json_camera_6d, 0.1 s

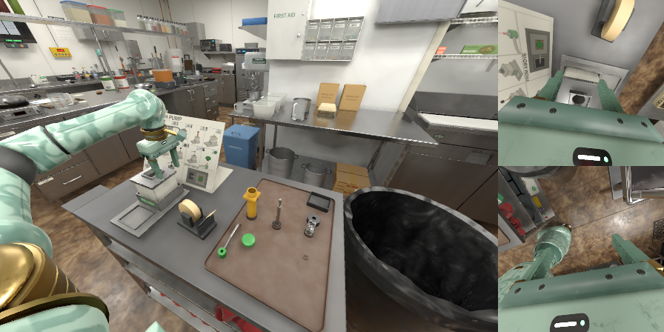R 522 216 36, 0 83 56, 85 29 -43, 110. L -278 11 571, 0 82 57, -42 52 -75, 65. Base. Head 31 34. Camera 497, 0 -83 -56
{"right": {"position": [0.522, 0.216, 0.036], "rotation": [0.522, -0.476, 0.707, 0.853, 0.292, -0.433], "gripper": 0.110}, "left": {"position": [-0.278, 0.011, 0.571], "rotation": [0.909, 0.239, -0.342, -0.417, 0.516, -0.748], "gripper": 0.065}, "base": [0.000, 0.000, 0.000], "head": [0.549, 0.593]}

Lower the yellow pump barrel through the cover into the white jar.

{"right": {"position": [0.522, 0.216, 0.036], "rotation": [0.522, -0.477, 0.707, 0.853, 0.292, -0.433], "gripper": 0.110}, "left": {"position": [-0.223, 0.019, 0.563], "rotation": [0.905, 0.233, -0.355, -0.425, 0.511, -0.748], "gripper": 0.060}, "base": [0.000, 0.000, 0.000], "head": [0.547, 0.593]}
